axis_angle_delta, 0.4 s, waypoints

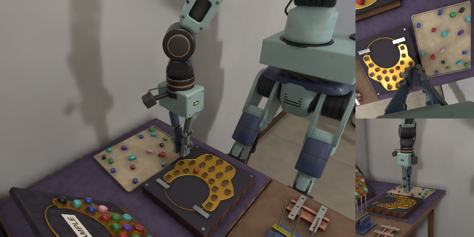R 472 -110 73, 0 -1 -100, -2 -100 1, 12. Base. Camera 843 246 494, -60 -59 -54, -69 72 -3

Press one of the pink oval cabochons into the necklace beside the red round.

position: -0.6 3.2 -1.3; rotation: 0.15 0.37 0.92 1.4; gripper: 0.3
base: 0.0 0.0 0.0
